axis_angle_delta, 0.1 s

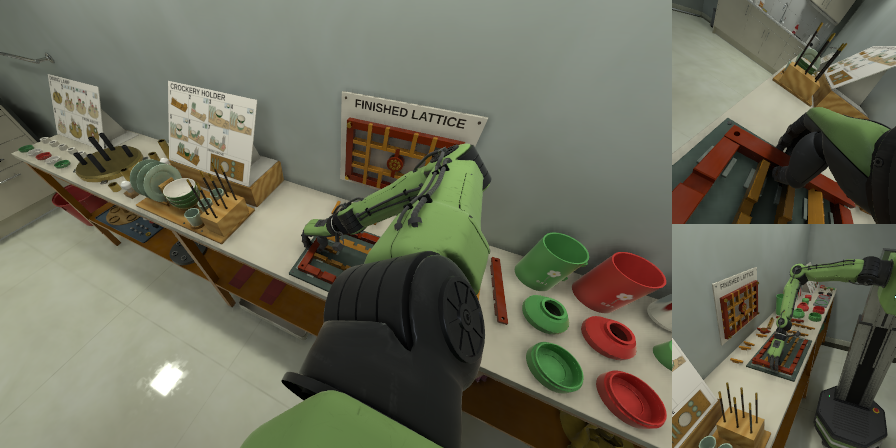R 361 -494 35, 11 1 -99, 99 -3 11, 19, tips 15 29 124, 24 62 126, 6 63 125, -10 36 63. Base. Head -65 48. Camera 83 -72 705, 28 -61 -74, -91 -42 0

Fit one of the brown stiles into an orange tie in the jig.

position: -0.3 -0.2 -0.2; rotation: 0.32 0.94 0.11 0.7; gripper: 0.4; thumb: 0.3 2.0 -0.7; index: -0.2 -1.1 -0.3; middle: 0.0 -0.9 -0.4; ring: 0.0 0.0 0.0
base: 0.0 0.0 0.0
head: 0.2 0.0
